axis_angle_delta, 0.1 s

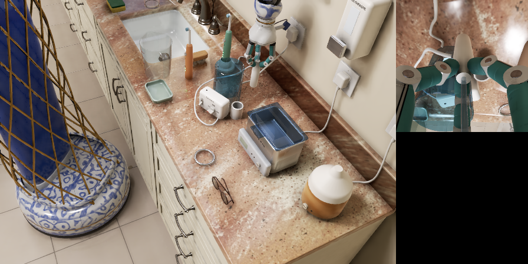R 828 146 1033, 0 0 -100, 30 -95 0, 12, tips 0 -12 146, 13 8 146, -13 8 146. Camera 956 -910 1828, -20 64 -74, 94 33 4

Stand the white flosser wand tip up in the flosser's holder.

position: 0.9 -3.7 0.1; rotation: 0.00 -0.01 -1.00 20.0; gripper: 1.6; thumb: 0.0 2.3 -1.5; index: -2.9 -1.7 -2.3; middle: 3.0 -1.7 -2.4
